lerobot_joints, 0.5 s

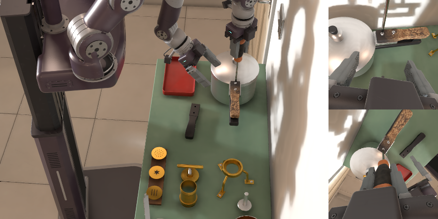R joints -18 42 22 72 0 44 75, 516 -40 300, 0 0 -100, -83 -56 0, 30. L joints -29 50 42 100 1 -60 0, 434 -11 177, 66 -35 -67, -47 -88 -1, 94. Torso joints 967. Base. Camera 185 -1315 1534, 4 65 -76, 100 -9 -2
{"right_j1.pos": -18.4, "right_j2.pos": 42.0, "right_j3.pos": 22.2, "right_j4.pos": 71.8, "right_j5.pos": -0.4, "right_j6.pos": 43.9, "right_j7.pos": 74.8, "right_grip.pos": 32, "left_j1.pos": -28.6, "left_j2.pos": 50.5, "left_j3.pos": 41.9, "left_j4.pos": 99.7, "left_j5.pos": 0.8, "left_j6.pos": -60.0, "left_j7.pos": -0.3, "left_grip.pos": 100, "t1.pos": 966.5, "forward.pos": 0.0, "left.pos": 0.0, "turn_left.pos": 0.0}

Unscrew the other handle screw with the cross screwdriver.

{"right_j1.pos": -18.0, "right_j2.pos": 42.4, "right_j3.pos": 22.0, "right_j4.pos": 71.1, "right_j5.pos": 0.0, "right_j6.pos": 44.6, "right_j7.pos": 141.3, "right_grip.pos": 22, "left_j1.pos": -28.6, "left_j2.pos": 50.5, "left_j3.pos": 41.9, "left_j4.pos": 99.7, "left_j5.pos": 0.8, "left_j6.pos": -60.1, "left_j7.pos": -0.3, "left_grip.pos": 100, "t1.pos": 966.5, "forward.pos": 0.1, "left.pos": 0.0, "turn_left.pos": 0.0}
